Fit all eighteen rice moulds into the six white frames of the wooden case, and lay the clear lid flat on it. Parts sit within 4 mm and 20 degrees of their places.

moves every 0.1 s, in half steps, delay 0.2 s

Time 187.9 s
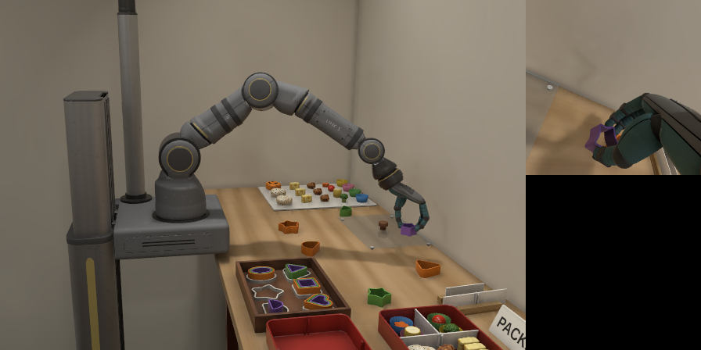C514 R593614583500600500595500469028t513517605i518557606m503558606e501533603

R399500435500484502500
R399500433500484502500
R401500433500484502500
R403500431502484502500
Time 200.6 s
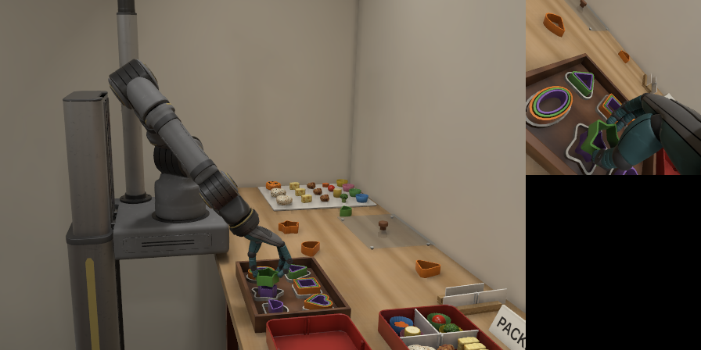C514 R505622527499600500598500518038t513514605i518563605m503565605e431525556

hold
hold
R502502502500496500500
R502506502498490500500
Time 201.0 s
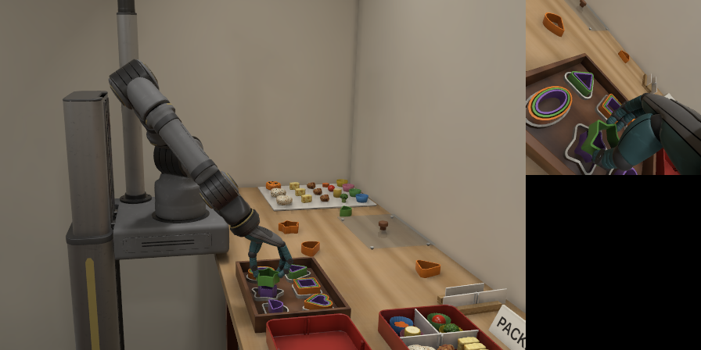C514 R505622527499600500598500518038t512514605i518563605m503565605e432525555

R502508502498488500500
R502510500
R502510500
R502512500
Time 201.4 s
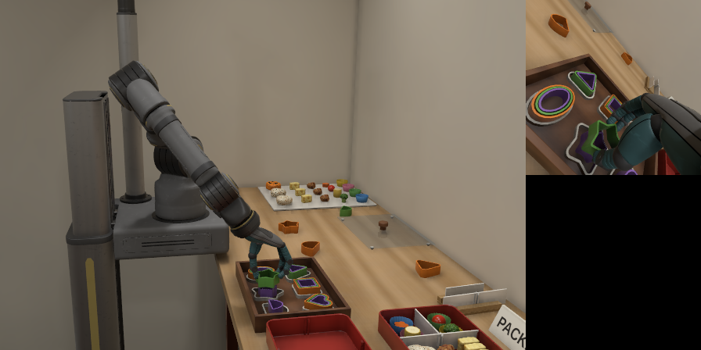C514 R505623527500600499597501522037t511514604i518563605m503565605e432526554

R502512500
R502512502
R500512502
R500514502
